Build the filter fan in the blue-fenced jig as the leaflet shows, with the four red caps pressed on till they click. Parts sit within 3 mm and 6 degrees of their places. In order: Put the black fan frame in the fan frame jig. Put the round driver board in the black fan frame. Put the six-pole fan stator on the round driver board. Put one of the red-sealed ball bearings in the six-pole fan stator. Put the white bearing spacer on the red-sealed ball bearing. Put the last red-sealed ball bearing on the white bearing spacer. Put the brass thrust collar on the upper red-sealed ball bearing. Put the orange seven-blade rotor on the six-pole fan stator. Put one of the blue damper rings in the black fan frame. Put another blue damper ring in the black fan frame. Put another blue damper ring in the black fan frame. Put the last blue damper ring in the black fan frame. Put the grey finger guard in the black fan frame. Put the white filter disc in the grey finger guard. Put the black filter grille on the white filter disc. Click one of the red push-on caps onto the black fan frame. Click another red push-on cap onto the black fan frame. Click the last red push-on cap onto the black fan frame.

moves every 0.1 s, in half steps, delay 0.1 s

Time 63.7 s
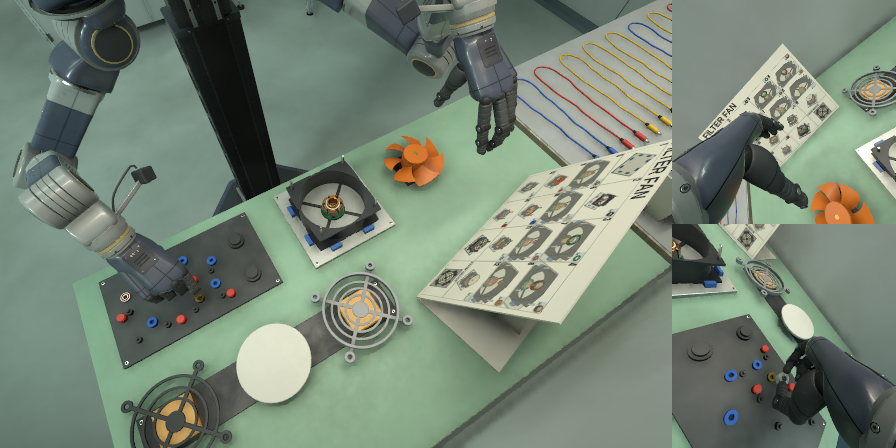C562 R431653301500600500582500443006t518532607i518561608m507544563r490542557l478541551e354641353 L551608354500600501448500586096t515512623i521394624m504394625r487393622l472396602e551620419

R584486560500502500500e540492454
R586490562500504498500e548490452
R588492562e560492452
R588496564500502500500e572490452
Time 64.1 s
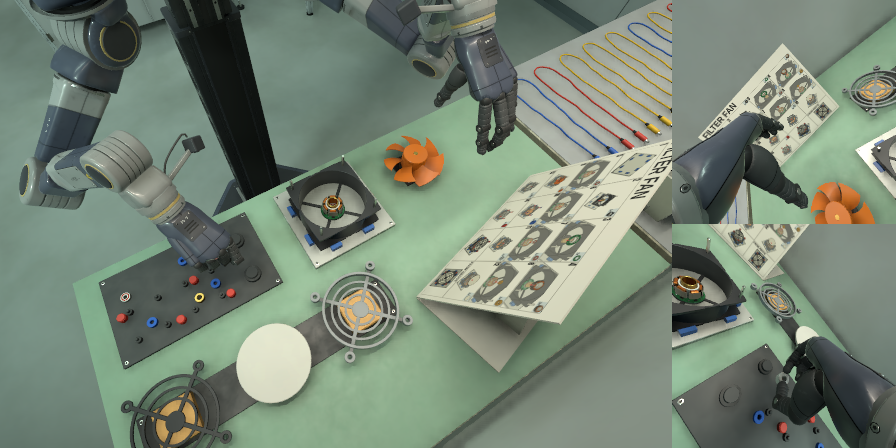C562 R447650312500600500581500442006t518532607i518561608m506545563r490542556l478541551e363640343 L551608354500600501448499585096t515512623i521394624m504394625r487393622l472396602e551620419

R588498564500504500500e582490456
R588500562e588490460
R588502562500502498500e594488468
R588504562500504498500e598488476
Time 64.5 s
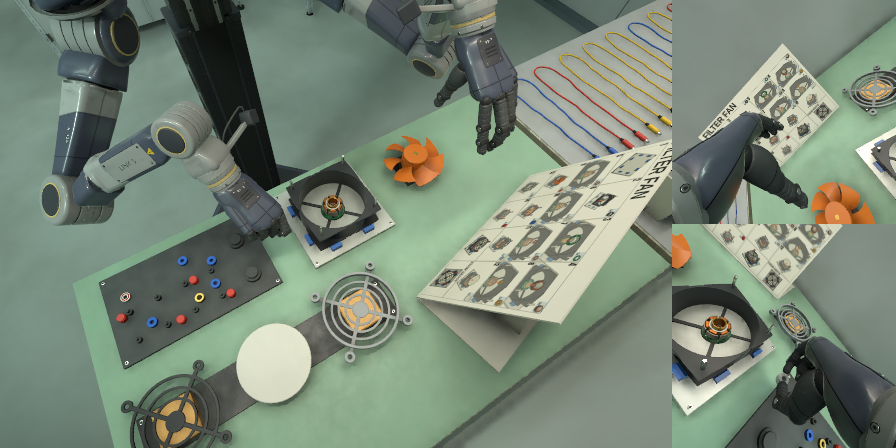C562 R469649327500600500580500440006t518532607i518561608m506545563r490542556l478541551e381637333 L551608354500600501448500585096t515512623i521394624m504394625r487393622l472396602e551620419

R586506562e600486484
R582508560500502500500e596488494
R568512550e578492504
R552516540500502498500e556498508
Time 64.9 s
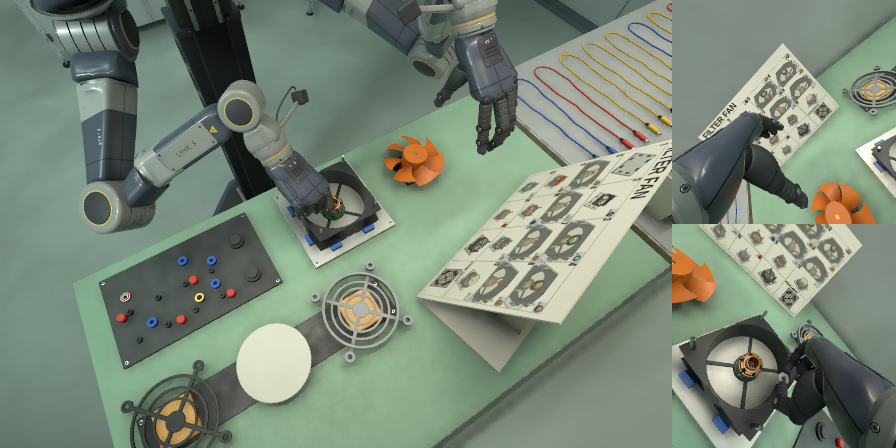C562 R489651341500600500578500438006t518532607i518561608m506545563r490542556l478541551e403634329 L551608354500600501448499585096t515512623i521394624m504394625r487393622l472396602e551620419

R530520524
R510520510
R500512504
hold
